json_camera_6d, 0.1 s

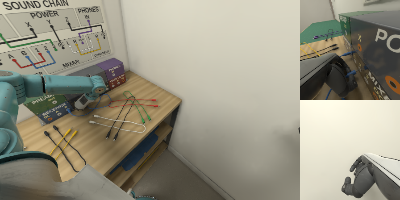R 452 64 318, -10 -16 98, 89 -45 2, 11, tips 18 29 106, 18 65 107, 6 44 74. L -386 35 671, -27 27 92, 68 -63 38, 0, tips 20 -35 106, 19 -56 107, 7 -45 63. Base. Head 28 45. Camera 511, 0 -71 -71
{"right": {"position": [0.452, 0.064, 0.318], "rotation": [-0.442, -0.876, -0.191, 0.891, -0.453, 0.016], "gripper": 0.011, "thumb": [0.018, 0.029, 0.106], "index": [0.018, 0.065, 0.107], "middle": [0.006, 0.044, 0.074]}, "left": {"position": [-0.386, 0.035, 0.671], "rotation": [-0.682, -0.731, 0.008, 0.678, -0.628, 0.382], "gripper": 0.000, "thumb": [0.020, -0.035, 0.106], "index": [0.019, -0.056, 0.107], "middle": [0.007, -0.045, 0.063]}, "base": [0.000, 0.000, 0.000], "head": [0.490, 0.785]}

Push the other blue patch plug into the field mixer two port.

{"right": {"position": [0.452, 0.064, 0.318], "rotation": [-0.442, -0.876, -0.191, 0.891, -0.453, 0.016], "gripper": 0.011, "thumb": [0.018, 0.029, 0.106], "index": [0.017, 0.065, 0.107], "middle": [0.006, 0.043, 0.075]}, "left": {"position": [-0.388, 0.033, 0.672], "rotation": [-0.682, -0.731, 0.007, 0.677, -0.628, 0.382], "gripper": 0.000, "thumb": [0.020, -0.047, 0.100], "index": [0.022, -0.043, 0.100], "middle": [0.007, -0.045, 0.063]}, "base": [0.000, 0.000, 0.000], "head": [0.488, 0.786]}
